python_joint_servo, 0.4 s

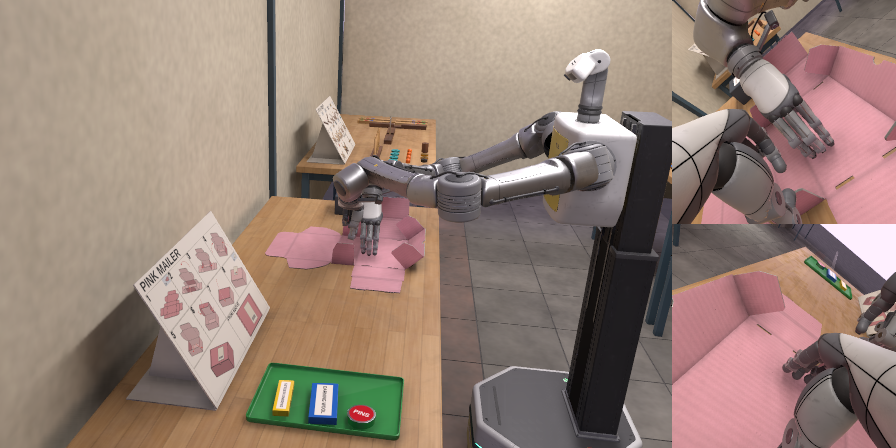R joints 54 24 -44 86 76 -76 -35, 653 6 29, -1 -2 -100, -2 100 -2, 104, tips 9 -10 133, 25 112 135, 7 112 135, -12 114 131. L joints 72 48 -66 84 108 -59 -48, 706 132 99, 5 0 -100, -1 100 0, 10, tips 17 -32 122, 18 -70 124, 7 -47 80, -11 -43 72. Torso joints 684. Base. Camera 523 1815 784, 13 -93 -36, -99 -15 3
right.servo_j([0.940, 0.422, -0.771, 1.506, 1.333, -1.325, -0.606])
right.gripper.move(0.104)
right.move_thumb(0.009, -0.010, 0.133)
right.move_index(0.025, 0.112, 0.135)
right.move_middle(0.007, 0.112, 0.135)
right.move_ring(-0.012, 0.114, 0.131)
left.servo_j([1.249, 0.843, -1.159, 1.469, 1.887, -1.038, -0.844])
left.gripper.move(0.010)
left.move_thumb(0.017, -0.032, 0.122)
left.move_index(0.018, -0.070, 0.124)
left.move_middle(0.007, -0.047, 0.080)
left.move_ring(-0.011, -0.043, 0.072)
torso.move(0.684)
base.move(0.000, 0.000, 0.000)

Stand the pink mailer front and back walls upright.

right.servo_j([0.944, 0.414, -0.775, 1.482, 1.327, -1.313, -0.624])
right.move_thumb(0.009, -0.009, 0.133)
right.move_middle(0.007, 0.112, 0.136)
left.servo_j([1.251, 0.779, -1.152, 1.335, 1.888, -1.045, -0.937])
left.move_thumb(0.016, -0.032, 0.122)
left.move_middle(0.007, -0.047, 0.079)
torso.move(0.688)
